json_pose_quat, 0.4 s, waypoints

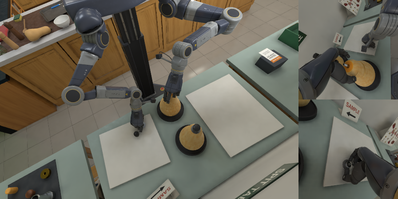R 422 -213 9, 1 -1 -100, 86 -51 2, 15, tips 17 26 106, 17 68 107, 6 44 74, -10 40 66, -21 39 59. L 418 -4 207, -3 -4 -100, -66 75 -1, 70, tips 15 -4 124, 24 -89 125, 6 -89 125, -10 -40 66, -21 -39 60. Base. Camera 757 -198 866, -48 11 -87, 45 88 -14
{"right": {"position": [0.422, -0.213, 0.009], "rotation": [0.007, 0.869, 0.496, 0.003], "gripper": 0.015, "thumb": [0.017, 0.026, 0.106], "index": [0.017, 0.068, 0.107], "middle": [0.006, 0.044, 0.074], "ring": [-0.010, 0.040, 0.066], "little": [-0.021, 0.039, 0.059]}, "left": {"position": [0.418, -0.004, 0.207], "rotation": [0.021, 0.354, -0.935, 0.012], "gripper": 0.070, "thumb": [0.015, -0.004, 0.124], "index": [0.024, -0.089, 0.125], "middle": [0.006, -0.089, 0.125], "ring": [-0.010, -0.040, 0.066], "little": [-0.021, -0.039, 0.060]}, "base": [0.000, 0.000, 0.000]}

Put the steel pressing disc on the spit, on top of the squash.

{"right": {"position": [0.422, -0.213, 0.007], "rotation": [0.007, 0.869, 0.496, 0.005], "gripper": 0.007, "thumb": [0.018, 0.031, 0.106], "index": [0.018, 0.061, 0.107], "middle": [0.006, 0.044, 0.075], "little": [-0.021, 0.040, 0.059]}, "left": {"position": [0.417, -0.004, 0.207], "little": [-0.021, -0.039, 0.059]}}
